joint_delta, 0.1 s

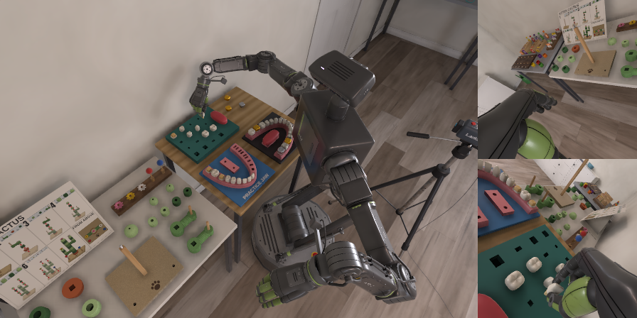R joints 57 75 -57 80 113 -68 -60, 469 -428 115, 0 0 -100, 55 83 0, 3, tips 15 34 124, 15 60 125, 7 45 64, -10 41 57, -22 41 52. L joints -23 78 68 112 87 -99 10, 334 486 328, 0 0 -100, -100 0 0, 96, tips 15 12 123, 21 -106 124, 4 -106 125, -13 -107 122, -28 -104 102. Torso joints 403. Base. Camera 487 647 1124, -12 -59 -80, -98 18 1

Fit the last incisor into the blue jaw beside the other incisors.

R494490505558514450445497t501507498i501492498m500500500r500502499l500500500 B500500500
